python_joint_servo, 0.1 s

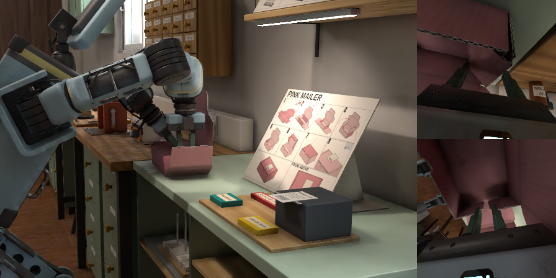R joints 147 24 -111 103 -71 75 -15, 492 -82 70, 2 0 -100, 100 -4 2, 23. L joints 132 37 -102 128 -127 81 -85, 516 121 53, 62 -2 -79, 3 100 -1, 74. Torso joints 315. Base. Camera 69 -1664 362, 29 94 -15, 95 -30 0
right.servo_j([2.567, 0.413, -1.942, 1.794, -1.244, 1.303, -0.266])
right.gripper.move(0.023)
left.servo_j([2.308, 0.647, -1.783, 2.238, -2.213, 1.417, -1.479])
left.gripper.move(0.074)
torso.move(0.315)
base.move(0.000, 0.000, 0.000)

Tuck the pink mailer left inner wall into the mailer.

right.servo_j([2.555, 0.410, -1.951, 1.796, -1.250, 1.296, -0.266])
right.gripper.move(0.026)
left.servo_j([2.262, 0.654, -1.842, 2.283, -2.408, 1.437, -1.406])
left.gripper.move(0.057)
